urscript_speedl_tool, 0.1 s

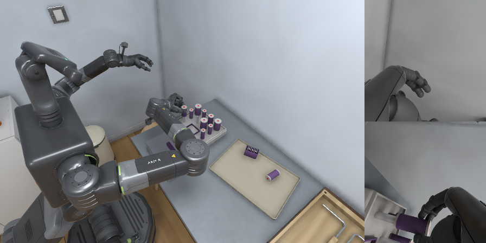R 5 688 770, 78 59 19, -22 -2 98, 23, tips 15 28 124, 23 66 125, 6 66 125, -10 43 56, -22 42 51. L -192 602 1042, 82 57 -5, -7 0 -100, 45, tips 15 -17 124, 24 -77 125, 6 -77 125, -10 -40 66, -21 -39 59. Base. Camera 823, 0 71 70, 100 0 0

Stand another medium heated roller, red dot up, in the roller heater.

speedl(in_tool([0.014, -0.003, 0.012, 0.00, 0.00, 0.00]), a=5) # right
rq_move(232) # right
set_thumb([0.000, 0.000, 0.000]) # right
set_index([0.000, 0.000, 0.000]) # right
set_middle([0.000, 0.000, 0.000]) # right
set_ring([0.000, 0.000, 0.000]) # right
set_little([0.000, 0.000, 0.000]) # right
speedl(in_tool([0.000, 0.000, 0.000, 0.00, 0.00, 0.00]), a=5) # left
rq_move(136) # left
set_thumb([0.000, 0.000, 0.000]) # left
set_index([0.000, 0.000, 0.000]) # left
set_middle([0.000, 0.000, 0.000]) # left
set_ring([0.000, 0.000, 0.000]) # left
set_little([0.000, 0.000, 0.000]) # left
set_base([0.000, 0.000, 0.00])
